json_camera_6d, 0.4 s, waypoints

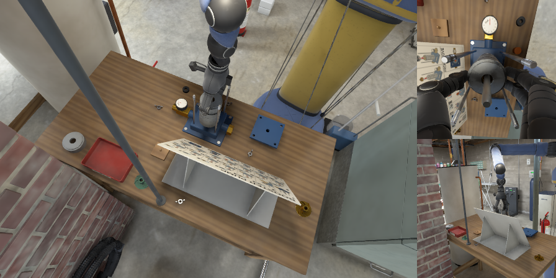R 10 -134 853, -10 41 91, 40 -82 42, 70, tips 0 -47 176, 15 46 177, -15 46 177. Base. Camera 900, 6 -41 -91
{"arm": {"position": [0.010, -0.134, 0.853], "rotation": [-0.911, -0.403, 0.088, 0.401, -0.816, 0.416], "gripper": 0.070, "thumb": [0.000, -0.047, 0.176], "index": [0.015, 0.046, 0.177], "middle": [-0.015, 0.046, 0.177]}, "base": [0.000, 0.000, 0.000]}

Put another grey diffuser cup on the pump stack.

{"arm": {"position": [0.009, -0.131, 0.860], "rotation": [-0.911, -0.403, 0.087, 0.401, -0.816, 0.416], "gripper": 0.055, "thumb": [0.000, -0.027, 0.173], "index": [0.015, 0.031, 0.175], "middle": [-0.015, 0.030, 0.174]}, "base": [0.000, 0.001, 0.000]}
